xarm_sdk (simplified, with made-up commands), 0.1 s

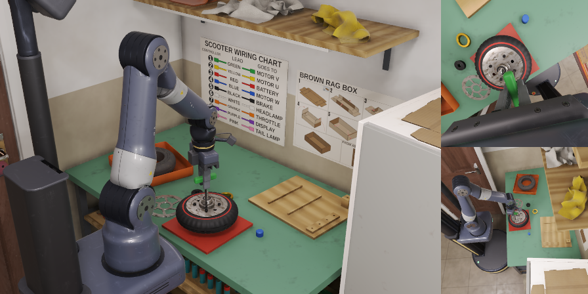R 390 78 190, 1 0 -100, -31 -95 0, 15. Base. Camera -595 -1011 1060, 62 64 -45, 72 -70 -1
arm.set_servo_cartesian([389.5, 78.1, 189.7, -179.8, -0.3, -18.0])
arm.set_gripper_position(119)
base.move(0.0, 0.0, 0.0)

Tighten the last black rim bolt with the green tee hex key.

arm.set_servo_cartesian([389.1, 76.7, 189.3, -179.8, -0.3, 11.0])
arm.set_gripper_position(0)
base.move(0.2, -0.1, 0.0)
